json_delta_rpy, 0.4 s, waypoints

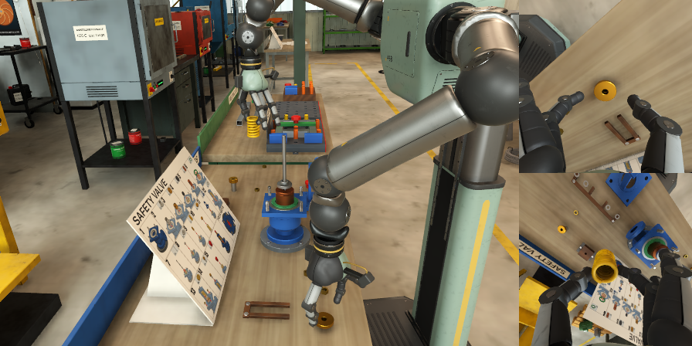R 525 -94 1104, 1 -1 -100, -60 80 -1, 33, tips 0 -27 145, 23 83 143, 0 24 146, -23 78 145. L 417 420 831, 0 0 -100, 76 65 0, 66, tips 0 43 145, 23 -103 129, 0 -40 146, -23 -103 129. Base. Camera 586 1059 1434, -6 -91 -40, -100 8 -4

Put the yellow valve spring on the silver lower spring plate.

{"right": {"position": {"x": -52.6, "y": 120.0, "z": 68.6}, "rotation": {"roll": 0.1, "pitch": 0.3, "yaw": -1.0}, "grip": 0.15, "thumb": {"thumb_x": 0.0, "thumb_y": 13.1, "thumb_z": -3.7}, "index": {"index_x": 0.0, "index_y": -0.4, "index_z": 0.2}, "middle": {"middle_x": 0.0, "middle_y": -19.5, "middle_z": -6.7}, "ring": {"ring_x": 0.0, "ring_y": 0.7, "ring_z": -0.4}}, "left": {"position": {"x": -0.1, "y": -0.1, "z": -0.2}, "thumb": {"thumb_x": 0.0, "thumb_y": -0.4, "thumb_z": -0.1}, "index": {"index_x": 0.0, "index_y": 0.6, "index_z": 0.2}, "middle": {"middle_x": 0.0, "middle_y": 0.5, "middle_z": 0.1}, "ring": {"ring_x": 0.0, "ring_y": -0.4, "ring_z": 0.5}}, "base": {"forward": 0.0, "left": -0.1, "turn_left": 0.0}}
